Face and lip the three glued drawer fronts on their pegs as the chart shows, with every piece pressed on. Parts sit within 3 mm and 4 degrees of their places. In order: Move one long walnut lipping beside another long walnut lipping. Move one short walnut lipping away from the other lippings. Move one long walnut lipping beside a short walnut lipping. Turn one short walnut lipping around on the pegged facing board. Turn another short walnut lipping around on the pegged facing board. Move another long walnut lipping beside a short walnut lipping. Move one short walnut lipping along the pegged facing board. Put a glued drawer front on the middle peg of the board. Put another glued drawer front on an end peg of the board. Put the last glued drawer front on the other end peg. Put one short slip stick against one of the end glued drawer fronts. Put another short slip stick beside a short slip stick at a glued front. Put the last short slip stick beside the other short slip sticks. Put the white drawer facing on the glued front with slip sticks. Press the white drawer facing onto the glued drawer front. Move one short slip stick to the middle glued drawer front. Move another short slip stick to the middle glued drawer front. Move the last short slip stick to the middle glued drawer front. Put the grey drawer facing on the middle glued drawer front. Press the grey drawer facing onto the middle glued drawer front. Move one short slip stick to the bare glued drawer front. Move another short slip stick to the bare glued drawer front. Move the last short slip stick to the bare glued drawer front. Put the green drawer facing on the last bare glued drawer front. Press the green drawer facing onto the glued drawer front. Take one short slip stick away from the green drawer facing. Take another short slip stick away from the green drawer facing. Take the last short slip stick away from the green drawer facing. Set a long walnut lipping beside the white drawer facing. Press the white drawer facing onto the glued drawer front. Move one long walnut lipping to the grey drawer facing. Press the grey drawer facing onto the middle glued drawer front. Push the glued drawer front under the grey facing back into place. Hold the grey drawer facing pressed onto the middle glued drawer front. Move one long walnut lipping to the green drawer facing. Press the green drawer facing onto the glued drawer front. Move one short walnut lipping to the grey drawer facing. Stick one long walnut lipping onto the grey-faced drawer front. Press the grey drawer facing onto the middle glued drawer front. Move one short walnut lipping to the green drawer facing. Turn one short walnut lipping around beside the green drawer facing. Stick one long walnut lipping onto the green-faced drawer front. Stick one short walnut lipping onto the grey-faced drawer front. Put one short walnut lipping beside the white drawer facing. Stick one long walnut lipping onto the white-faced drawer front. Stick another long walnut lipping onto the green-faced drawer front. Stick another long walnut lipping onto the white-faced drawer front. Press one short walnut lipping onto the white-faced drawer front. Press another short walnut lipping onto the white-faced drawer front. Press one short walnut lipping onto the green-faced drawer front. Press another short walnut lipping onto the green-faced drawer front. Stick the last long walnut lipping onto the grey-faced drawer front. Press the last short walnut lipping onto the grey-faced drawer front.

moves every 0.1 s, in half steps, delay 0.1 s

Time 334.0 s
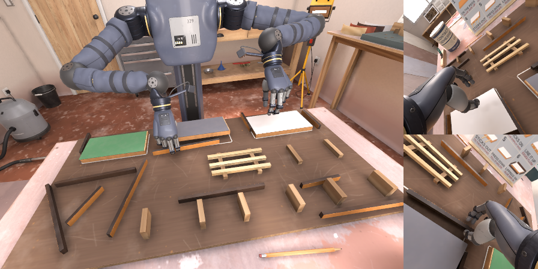C539 R468609370497599516520516403022t515529624i523565625m506565625r490540566l479539560e386555406 L554585389500600500485500599039t515480625i524426626m507426626r490460566l479461560e612539467

hold
hold
hold
Rt500504500i500497500m500495500
hold
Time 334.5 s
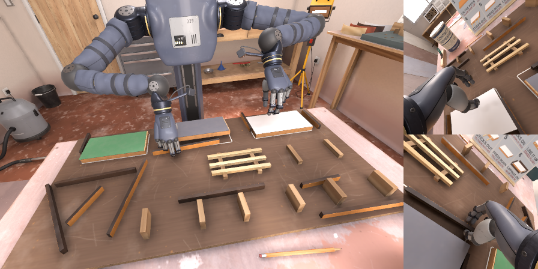C539 R468611370497599516520516403022t515529624i523565625m506565625r490540566l479539560e386556406 L554585389500600500485500599039t515480625i524426626m507426626r490460566l479461560e612539467

Rt500504500i500496500m500495500
Rt500504500i500496500m500495500
Rm500495500
Rt500504500i500496500
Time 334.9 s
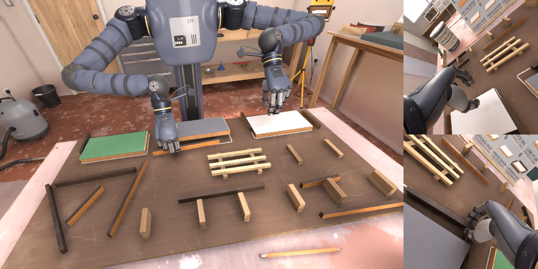C539 R468611370497599516520516403011t515533624i523560625m506559626r490540566l479539560e386556406 L554585389500600500485500599039t515480625i524426626m507426626r490460566l479461560e612539467

Rt500499500i500496500m500499499
Rt500504499i500499500m500497499l500500499
Rt501512496i499497498m500494497r500500498l501501498
Rt502520493i499494497m500491496r500500497l501500497
